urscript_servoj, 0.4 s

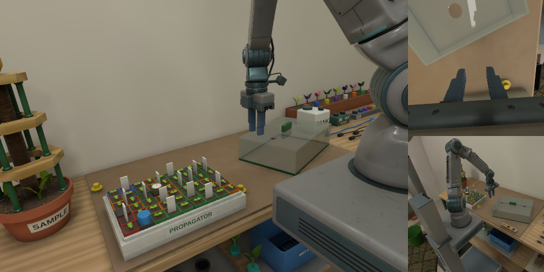R joints -40 29 -45 127 37 36 62, 451 13 938, 1 0 -100, -100 7 -1, 32. Torso joints 557. Camera -148 527 1206, 83 -45 -34, -50 -86 -7
servoj([-0.6963, 0.5135, -0.7834, 2.2238, 0.6393, 0.6247, 1.0862])
rq_move(181)
set_torso([0.557])

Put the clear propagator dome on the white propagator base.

servoj([-0.3915, 0.5519, -0.7445, 2.0966, 0.5863, 0.6971, 0.6580])
